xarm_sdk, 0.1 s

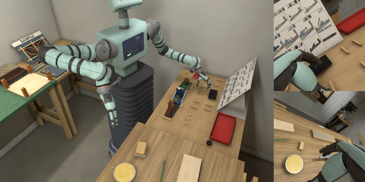R 397 -466 420, 0 0 -100, 87 -50 0, 81, tips 13 -10 103, 18 89 104, 3 90 105. L 396 393 75, 9 -27 -96, -94 -33 0, 68, tips 13 1 104, 20 -79 105, 5 -80 105. Base. Camera 935 -827 1081, -56 54 -63, 72 70 -5
right.set_servo_cartesian([397.2, -465.7, 419.8, 179.9, -0.3, 60.2])
right.set_gripper_position(850)
right.move_thumb(12.6, -10.4, 103.3)
right.move_index(17.8, 89.0, 104.3)
right.move_middle(3.4, 89.6, 105.3)
left.set_servo_cartesian([395.9, 393.1, 75.1, 179.9, -16.8, -70.6])
left.set_gripper_position(717)
left.move_thumb(12.7, 1.1, 104.4)
left.move_index(19.7, -79.3, 105.3)
left.move_middle(5.1, -79.7, 105.5)
base.move(0.0, 0.0, 0.0)

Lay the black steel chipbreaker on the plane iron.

right.set_servo_cartesian([396.9, -465.8, 420.0, 179.9, -0.3, 60.2])
left.set_servo_cartesian([433.6, 415.5, 65.5, 180.2, -8.0, -69.7])
left.set_gripper_position(715)
left.move_index(19.6, -78.7, 105.2)
left.move_middle(5.1, -79.6, 104.7)
base.move(-0.1, -0.1, 0.0)
